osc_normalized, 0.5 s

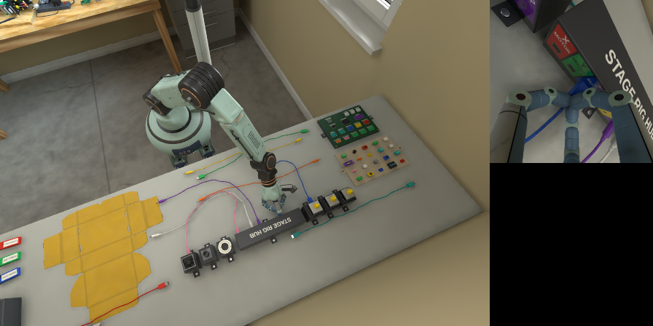R 541 275 33, 59 3 -81, 34 -92 21, 0, tips 0 -9 133, 5 3 129, -8 5 133. Base. Camera 742 90 1019, -42 13 -90, 38 93 -4

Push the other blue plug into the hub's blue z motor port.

[-0.011, -0.001, -0.001, 0.000, 0.000, 0.000, 1.00, 0.000, -0.121, 0.076, 0.123, 0.073, 0.111, -0.144, 0.083, 0.126, 0.000, 0.000, 0.000]
